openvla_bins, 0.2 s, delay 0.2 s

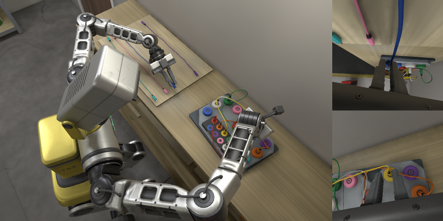R 358 55 904, 50 11 86, 55 72 -41, 19. L 29 -124 1082, 48 86 17, 86 -50 12, 11. Base. Camera 928, -1 -51 -86

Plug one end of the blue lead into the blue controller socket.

135 119 115 132 121 149 55 135 137 111 161 149 144 0 128 128 128
